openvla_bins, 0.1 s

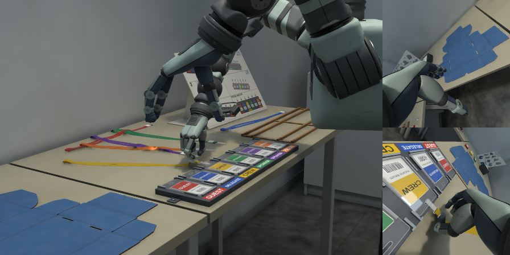R 12 83 1327, 2 97 24, -56 21 -80, 11, tips 14 22 90, 14 56 92, 5 36 62, -8 34 55. L -7 -19 731, 2 97 24, 98 3 -20, 81, tips 13 10 103, 18 -89 104, 3 -90 105, -11 -90 102. Base. Camera 427, -2 -97 -24

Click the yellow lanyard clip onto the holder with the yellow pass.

131 129 127 128 128 128 22 129 128 128 128 126 128 128 128 128 128 128 128 128 128 128 128 128 128 255 128 128 128 128 128 128 128 128 128 128 128 128 128 128 128
